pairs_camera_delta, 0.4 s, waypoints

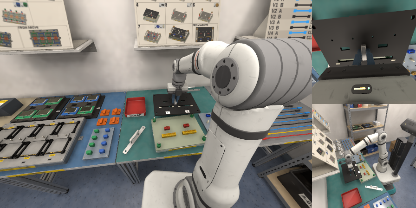R 120 -19 658, -1 73 69, 100 -5 6, 14. Base. Camera 549, 0 -73 -68

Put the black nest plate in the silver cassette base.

position x=+2 y=+80 z=-87 rotation rx=-0.2 ry=-2.9 rz=-2.7 grip=-13 | base forward=+0 left=+0 turn_left=+0.0
